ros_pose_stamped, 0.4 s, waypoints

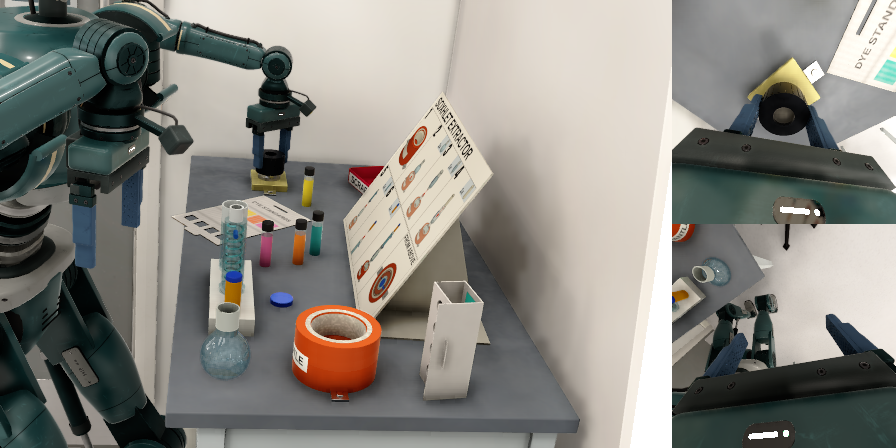R 250 -302 1108, -1 -1 -100, 0 -100 1, 110. L 212 595 907, 1 0 -100, -56 -83 0, 59. Base. Camera 639 -1169 1539, -14 91 -39, 98 19 10
right_pose: {position: {x: 0.2496, y: -0.3018, z: 1.1075}, orientation: {x: 1.000, y: 0.000, z: -0.003, w: 0.003}}
right_gripper: {position: 0.1100}
left_pose: {position: {x: 0.2121, y: 0.5947, z: 0.9065}, orientation: {x: -0.955, y: 0.295, z: -0.004, w: 0.001}}
left_gripper: {position: 0.0590}
base: {forward: 0.0000, left: 0.0000, turn_left: 0.000}

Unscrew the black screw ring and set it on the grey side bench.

right_pose: {position: {x: 0.2493, y: -0.3018, z: 1.1076}, orientation: {x: 1.000, y: 0.000, z: -0.003, w: 0.003}}
left_pose: {position: {x: 0.2098, y: 0.5956, z: 0.9086}, orientation: {x: -0.989, y: -0.148, z: -0.002, w: -0.004}}
left_gripper: {position: 0.0526}
base: {forward: -0.0002, left: 0.0001, turn_left: 0.000}
